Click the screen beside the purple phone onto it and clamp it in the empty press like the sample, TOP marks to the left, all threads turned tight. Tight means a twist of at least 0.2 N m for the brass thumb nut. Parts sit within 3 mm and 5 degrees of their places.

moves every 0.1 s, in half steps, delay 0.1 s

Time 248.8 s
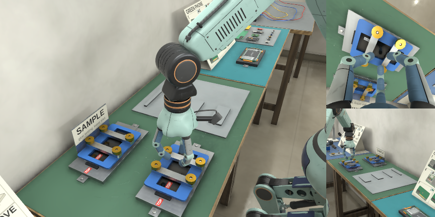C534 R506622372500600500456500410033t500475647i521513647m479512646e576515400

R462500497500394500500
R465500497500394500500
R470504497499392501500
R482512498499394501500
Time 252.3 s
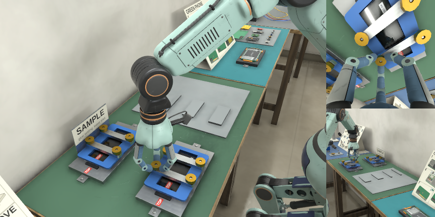C534 R493628371500600500484500401021t500482647i516509646m484510647e566525397

R500498500500620500500
R500498500500618500500
R500498500500620500500
R500498500500618500500
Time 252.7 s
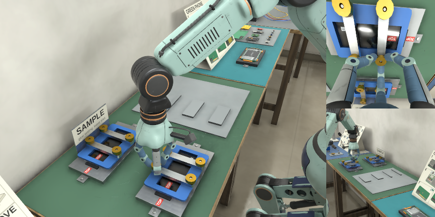C534 R493628371500600500413500451021t500482647i516509646m484510647e566525397

R500498500500618500500
R500498500500618500500
R499498501500618500500
R499498501500618500500i484492491m516487490
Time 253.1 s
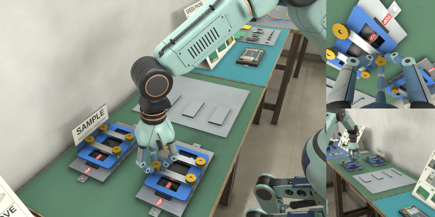C534 R493628371500600500407500537021t500482647i516509646m484510647e566525397

R501498501501618501500
R501498501501618501500
R501498501500620500500
R500498503500618500500
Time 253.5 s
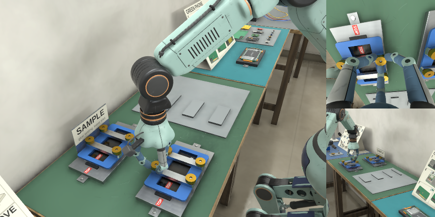C534 R493629371500600500481500598021t500482647i516509646m484510647e566525397

R501498501500618500500
R501498501501620501500
R501498501503618500500
R500498500500610500500
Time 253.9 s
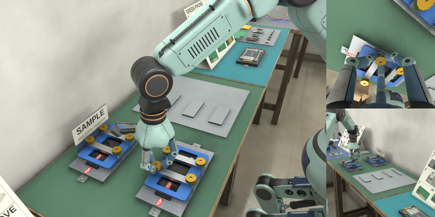C534 R493629371500600500556500583021t500481647i516509646m485510646e566525397

R500498500500568500500
R501498501500526500500
Rt500513494i487493493m513488492
Rt500511496i490495495m510489494
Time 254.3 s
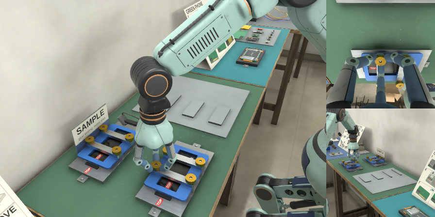C534 R493629371500600500585500553021t500481647i516509646m484510646e566525397

R500498500500496500500t500509496i492496496m509491495
R500498500500488500500t500503499i497498499m503497499
R500498500500472500500t500499500i501500500m500501500
R500500500500436500500t500497500i503501500m498502500
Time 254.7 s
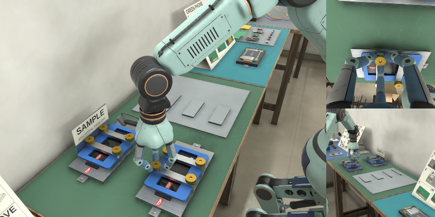C534 R493628371500600500581500559023t500480647i516510646m483510647e566525397

R500500500500402500500t500496499i504502499m497503499
R500500500500386500500
R500500500500382500500i501501500
R500500500500382500500i501500501
